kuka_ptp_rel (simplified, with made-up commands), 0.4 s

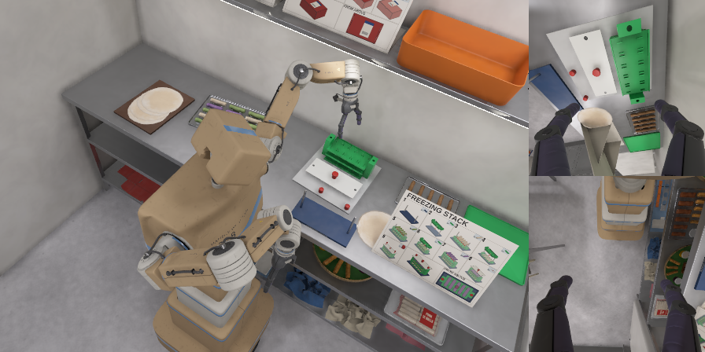R joints 136 -1 -103 107 -61 39 113, 282 -33 242, 0 0 -100, 0 100 0, 126, tips 0 -74 146, 0 74 147. L joints 22 124 -38 73 -71 45 -37, 207 695 259, 30 -6 -95, 24 97 1, 112, tips 0 64 146, 0 -64 147. Torso joints 532. Base. Camera 443 -581 1414, -27 57 -78, 85 53 9

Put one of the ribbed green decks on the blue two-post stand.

R: PTP_REL {A1 -0.01, A2 -0.05, A3 0.08, A4 0.10, A5 0.01, A6 -0.07, A7 0.17}
L: PTP_REL {A1 -25.36, A2 1.77, A3 9.11, A4 -12.60, A5 3.99, A6 5.76, A7 5.87}
L: GRIP(112.0)
